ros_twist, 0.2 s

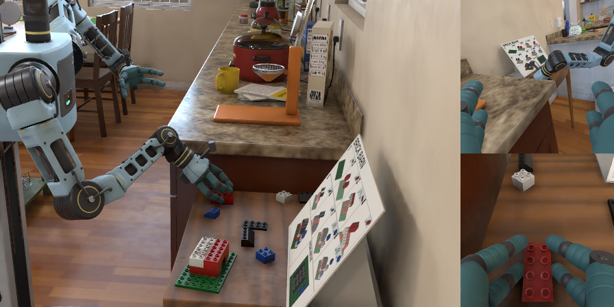R 533 -44 33, 76 -7 -64, -9 -100 0, 18, tips 18 -18 130, 19 17 129, -19 23 131, -19 -22 131. L 283 340 241, 42 -91 -7, -89 -40 -21, 112, tips 19 66 131, 19 -66 131, -19 -66 131, -19 66 131. Base. Camera 432 -1496 682, 7 94 -35, 100 -7 3

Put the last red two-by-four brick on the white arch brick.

right_twist: {linear: {x: 0.000, y: 0.001, z: 0.060}, angular: {x: 0.00, y: 0.00, z: 0.00}}
right_gripper: {position: 0.024}
right_thumb: {thumb_x: 0.000, thumb_y: 0.000, thumb_z: 0.000}
right_index: {index_x: 0.000, index_y: 0.000, index_z: 0.000}
right_middle: {middle_x: 0.000, middle_y: 0.000, middle_z: 0.000}
right_ring: {ring_x: 0.000, ring_y: 0.000, ring_z: 0.000}
left_twist: {linear: {x: 0.000, y: 0.000, z: 0.000}, angular: {x: 0.00, y: 0.00, z: 0.00}}
left_gripper: {position: 0.112}
left_thumb: {thumb_x: 0.000, thumb_y: 0.000, thumb_z: 0.000}
left_index: {index_x: 0.000, index_y: 0.000, index_z: 0.000}
left_middle: {middle_x: 0.000, middle_y: 0.000, middle_z: 0.000}
left_ring: {ring_x: 0.000, ring_y: 0.000, ring_z: 0.000}
cmd_vel: {linear: {x: 0.000, y: 0.000}, angular: {z: 0.00}}
